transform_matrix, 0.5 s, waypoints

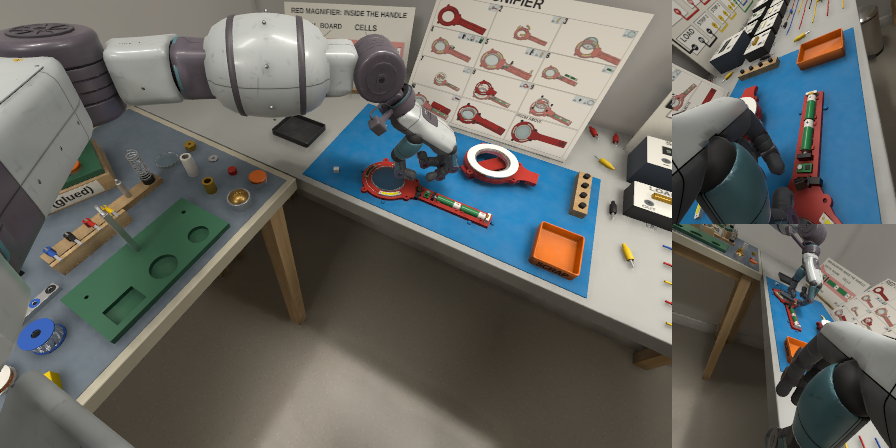R 541 -378 68, 1 19 -98, 39 90 18, 38, tips 21 29 153, 30 87 155, 6 87 154. L 708 93 28, 0 0 -100, -44 90 1, 7, tips 24 -39 133, 26 -78 135, 8 -54 93. Base. Camera 208 34 500, 53 27 -80, 46 -89 0
right matrix: -0.920 0.393 0.008 0.541 0.387 0.901 0.195 -0.378 0.070 0.182 -0.981 0.068; gripper: 0.038; thumb: 0.021 0.029 0.153; index: 0.030 0.087 0.155; middle: 0.006 0.087 0.154
left matrix: -0.900 -0.435 -0.003 0.708 -0.435 0.900 0.005 0.093 0.001 0.005 -1.000 0.028; gripper: 0.007; thumb: 0.024 -0.039 0.133; index: 0.026 -0.078 0.135; middle: 0.008 -0.054 0.093
base: 0.000 0.000 0.000

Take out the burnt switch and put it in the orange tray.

right matrix: -0.920 0.393 0.008 0.540 0.387 0.901 0.195 -0.378 0.070 0.182 -0.981 0.069; thumb: 0.022 0.029 0.154; index: 0.030 0.088 0.155
left matrix: -0.898 -0.440 -0.003 0.698 -0.440 0.898 0.009 0.088 -0.001 0.009 -1.000 0.019; index: 0.026 -0.077 0.135
